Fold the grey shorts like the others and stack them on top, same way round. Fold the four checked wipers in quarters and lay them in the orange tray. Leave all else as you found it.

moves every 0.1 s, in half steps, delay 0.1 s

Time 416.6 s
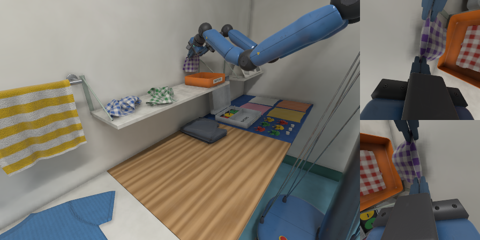C524 R531518574425559529454421542006e634521518 L513517554465559572546578458006e578520457

hold
hold
hold
hold
hold
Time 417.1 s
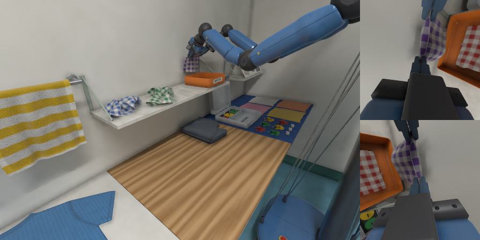C524 R531518574425559529454422542006e634521518 L513518554465559572546578458006e578520457

hold
hold
hold
hold
hold
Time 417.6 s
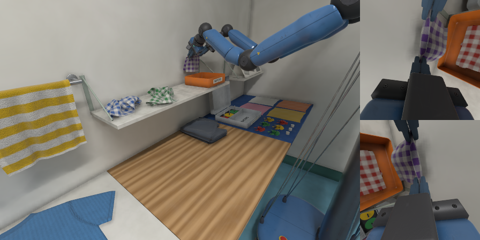C524 R531518574425559529454422542006e634521518 L513517554465559572546578458006e578520457

hold
hold
hold
hold
hold
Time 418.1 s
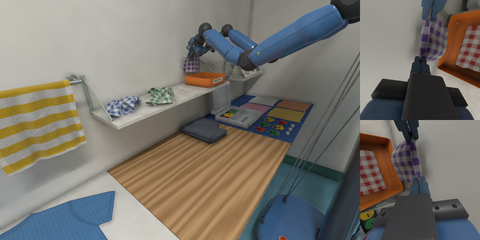C524 R531518574425559529454422542006e634521518 L513518554465559572546578458006e578520457

hold
hold
R500502500 L500502500502498501500
R500508500503500503500 L500508500503498503500
R500516500505500505500 L500516500503500505500
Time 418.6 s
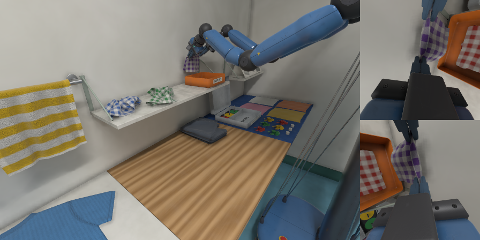C524 R531518574424559529454421541006e634521518 L513518554464559572546579459006e578521456

R499524502506500507500 L498522501506500507500
R499532502509500510500 L499532502509500510500
R499538502509502510500 L499540502509500512500
R499542502509502510500 L498542501509500510500
R499544502509500510500 L496542501508500508500
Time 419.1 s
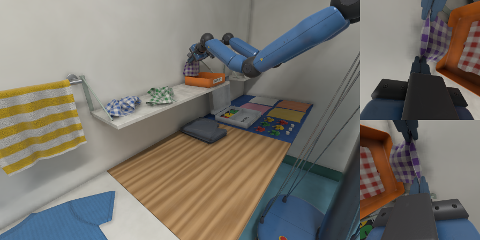C524 R530527574420551533461415536006e638528515 L512527555459551576539585464006e581528453

R498546501506500507500 L496546501508500506500
R498544501503500505500 L500546500505500505500
R505542497502500501500 L505542497501500502500
R512534491499500498500 L512534491498500499500
R523522479495500495500 L523522477495500495500
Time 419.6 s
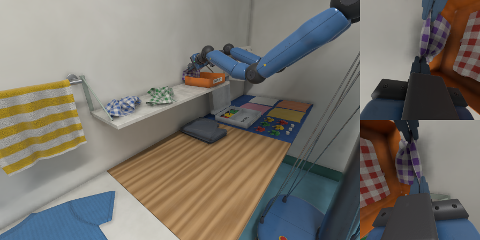C524 R530539574418546535464412532006e642535512 L512539554457546578536588468006e585535449

R533512468492500492500 L533510468494500491500
R536510465491500488500 L537512467491500488500
R535514468488500487500 L535514468488500487500
R528516474488500487500 L528516474488500487500
R522514482491500490500 L522516482489500489500
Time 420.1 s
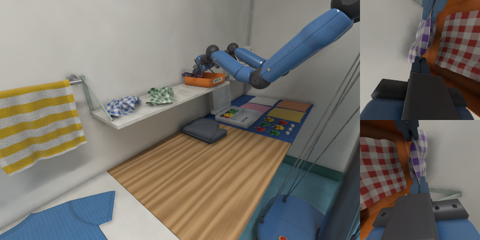C524 R539544566423557530456420540006e646540509 L521543546462556574544581461006e588540445

R514512490494500493500 L513512488492502494500
R509508494497500495500 L509506494497502497500
hold
hold
hold
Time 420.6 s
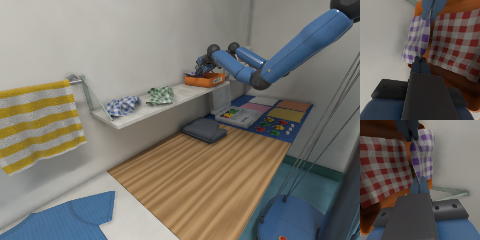C524 R542546564426562528452424543006e647542508 L524546544466561571548577457006e589541444

R500500500498500501500
R500500500
R502500499 L501500498498500499500
R503502497499500498500 L503502495
R508506492497500495500 L506506492495500495500
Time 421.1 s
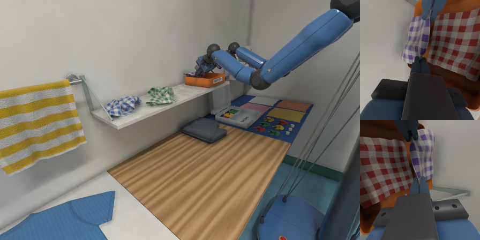C524 R542546564426562527452424544006e647542508 L524546544466562571548576456006e589541444

R511508489492500492500 L511510489492498492500
R517512485489500489500 L517512485491498488500
R520518482488500485500 L522518482486500485500
R521522480485500481500 L521522480483502482500
R523526479482500480500 L523524479482500480500
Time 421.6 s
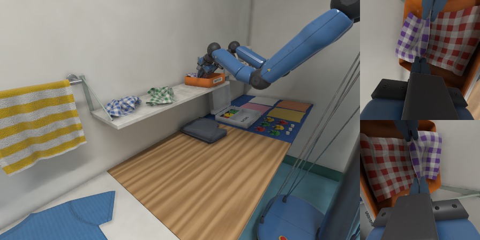C524 R546550560434572521444434550006e647541508 L528550540473572564556566449006e589541445

R521526480482500480500 L521526480482500480500
R520524482483500482500 L520524482483500482500
R517520485483500484500 L516520483485500483500
R513516488488500487500 L513518488488500487500
R510512491491500490500 L510512491491500490500
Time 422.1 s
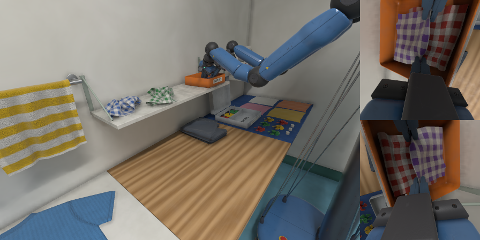C524 R551557555447584508435453560006e645539510 L534557535487584552566547441005e587538447

R507508494494500493500 L507506494494500493500
R503504497 L503504497
hold
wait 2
R501498502500500500516 L498498501500500500516
R499498502 L498496501
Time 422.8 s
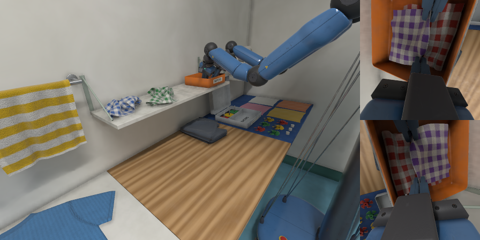C524 R553558554451587506433458561006e644538511 L535558534490587549567542439005e586537447

hold
R500498500
L500500500
hold
R500496500498500499500 L500496500498500499500
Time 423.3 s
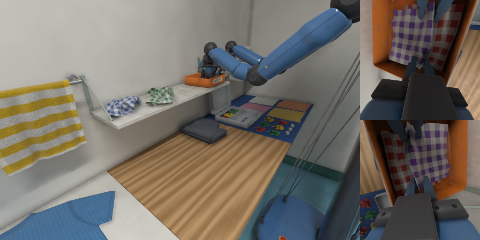C524 R552558554451587506433458561022e644537511 L534558534490587549567542439021e586537447

R500492500497500497500 L500490500
R500484500497500495500 L500484500497500495500
R500476500494500493503 L500476500494500491503
R501466502489500490500 L498466499491500490500
R503462503489500489500 L497462497489500489500
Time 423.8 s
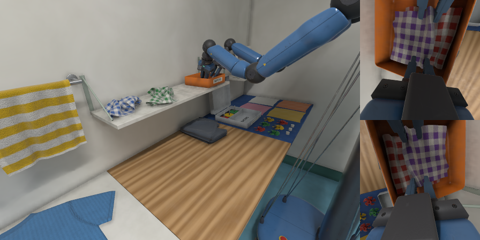C524 R552555554454589503431463562022e641534513 L534555535493589546569537438021e584533450

R501458504497500495500 L496458499495500495500
R498458507503500503503 L492458502503500505500
R498462507506500507500 L494464500506500509500
R501470504508500508500 L496470499506500507500
R501480502 L496480499505500505500
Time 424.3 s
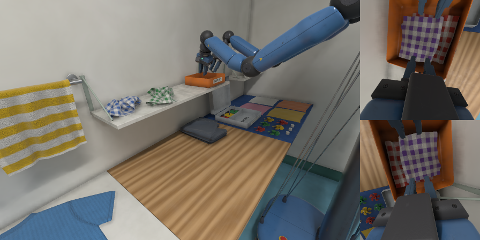C524 R552544556456590501431466563025e637527516 L532544535494590544569535437024e580527453

R499490502503500503500 L496488501
hold
L501500502501500502500
hold
R502498499
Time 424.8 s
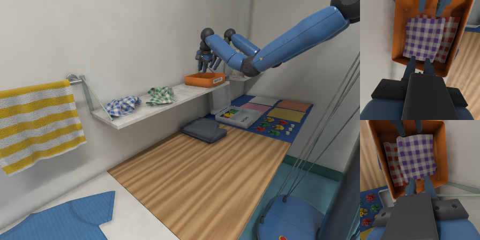C524 R552541557453588503432461562025e638528516 L532541535492588546568539438024e580527453

L501498498
hold
hold
R501498498 L499500498
hold
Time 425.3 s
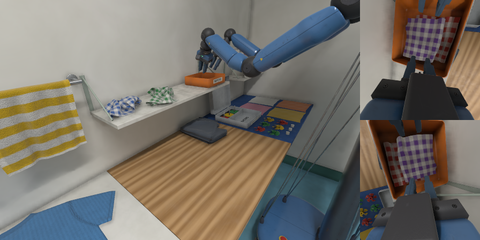C524 R552541557453588503432461562025e638528516 L532541535492588546568539438024e581528453

hold
L502498499
hold
B500502500
B500507500
B500514500
B500522500
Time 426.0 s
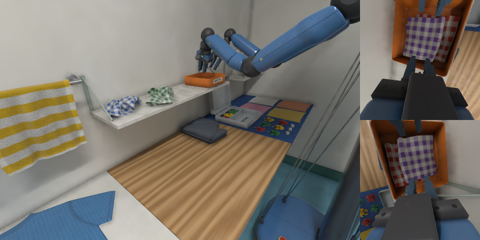C524 R551541556453588503432461562025e637528515 L531541534492588546568539438024e580528452

B500530500
B500536500
B499542500
B499547500
B500551500
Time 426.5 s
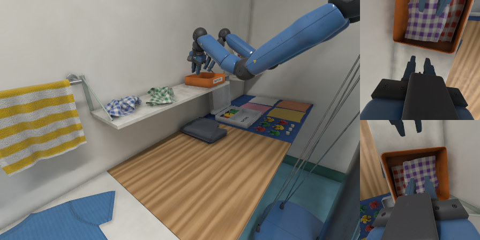C524 R538541541453588503432461562025e626528502 L518541519492588546568539438024e568528439

B500555500
B500558500
B500560500
B500562500
B499562500
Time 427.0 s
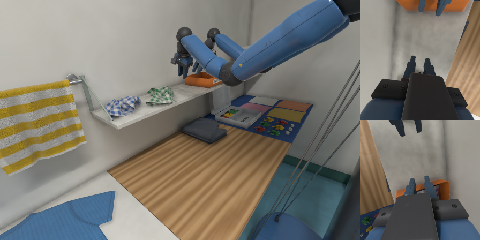C524 R516541517453588503432461562025e604528479 L496541495492588546568539438024e547528416

B499561500
B500560500
B500558500
B500554500
B500550500
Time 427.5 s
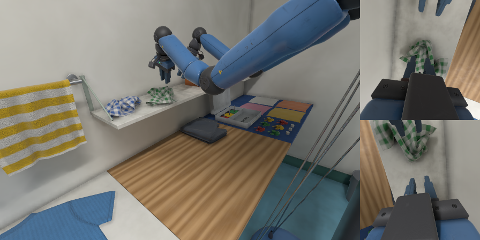C524 R494541491453588504432461562025e582528453 L473541469492588547568539438024e524528390

B500546500
B499540500
B499534500
B500527500
B500520500
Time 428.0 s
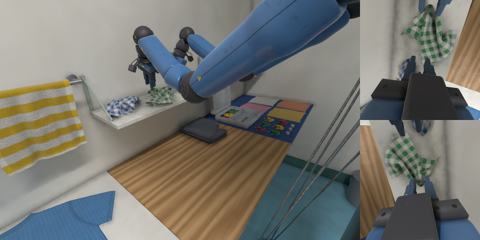C524 R478541474453588504432461562025e565528435 L458541452492588547568539438024e508528372

B500513500
B500506500
hold
hold
hold
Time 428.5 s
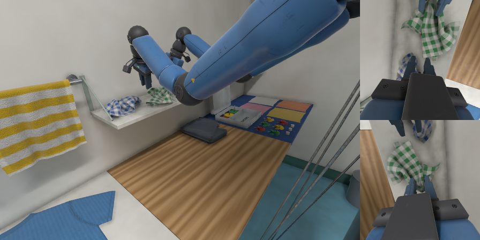C524 R475541471453588503432461562025e561528430 L455541449492588547568539438024e504528367

hold
hold
hold
hold
hold
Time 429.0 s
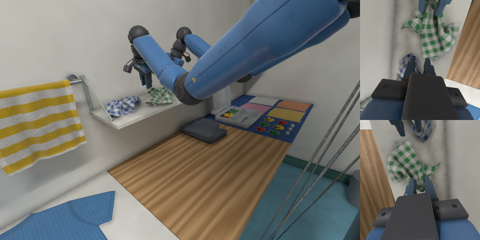C524 R475541471453588503432461562025e561528430 L455541449492588546568539438024e504528367

hold
R506500498499500498500 L502498499
R509500494499500496503 L499498496
R515502488498500494500 L495496489
R522506482497500490507 L496494485500500500504
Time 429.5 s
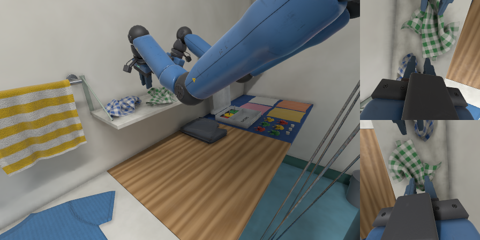C524 R477541470455589503431463562025e561528430 L455541449492588546568539438024e504528367

R529514476496498485500 L494494479
R532520473495498481500 L493494473500500500507
R530526473494498477500 L493494467
R524532475493496475500 L494494462502500501503
R516538475491496473500 L498496461
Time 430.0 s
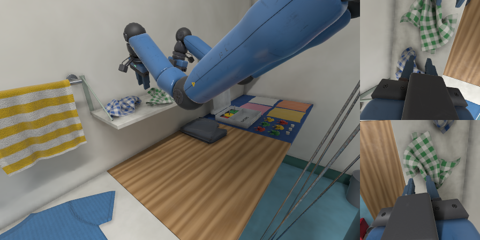C524 R484547464471596498425478563032e561530428 L453539441491588547568539438033e503530364

R510542477491496475503 L498496463
R506544484493498481500 L498498476
R504544493494498487500 L499500490501500502500
R502536499
R501528502
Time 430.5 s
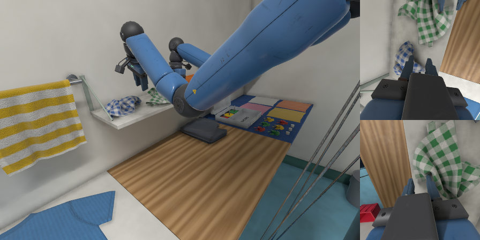C524 R486559459489599491421497561035e558527427 L453539434491587548568541439033e503534360

R502520499
R502512499
R499504498
hold
hold
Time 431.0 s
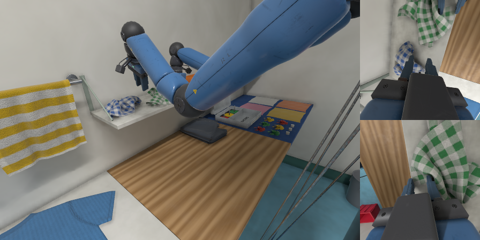C524 R487563459489599491421496561035e559529426 L453539435490587548568541439033e503534360

hold
hold
hold
hold
L500500500
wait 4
R502504499
R502506499
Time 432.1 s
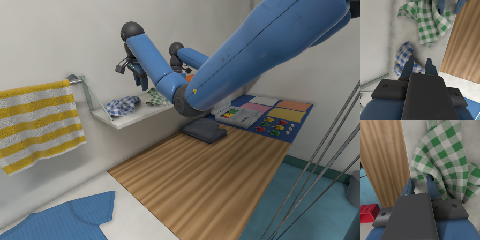C524 R487563459489599491421496561035e559529426 L453539435490587548568541439033e503534360

R500508500
R500506500
R500506500500500500497
R500506500500500500496
R500508500500500500508
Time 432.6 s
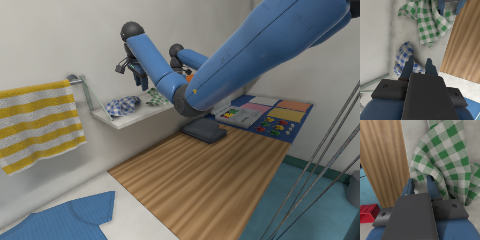C524 R487564459489599491421496561035e560529426 L453539435490587548568541439033e503534360

R498506501500500500490
R495506503
R493506506500500500490
R491508506
R491506506501500502490
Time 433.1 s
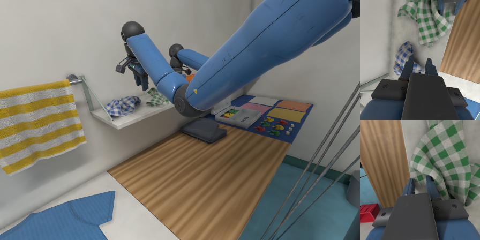C524 R486565460489599491421497561026e559528426 L453539435490587548568541439033e503534360

R493506506501500502490
R493506506500500500492
R493506506
R495506505
R495506505
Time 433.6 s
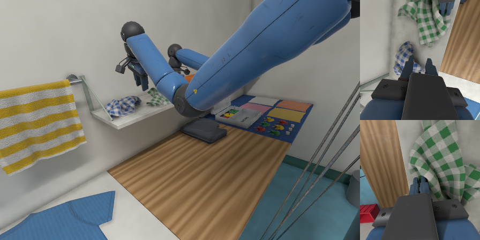C524 R484565461489599491421496561008e558526427 L453539435490587548568541439033e503534360

R497508503
hold
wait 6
R501504502
R502498506499502502500
R505490509499504504500
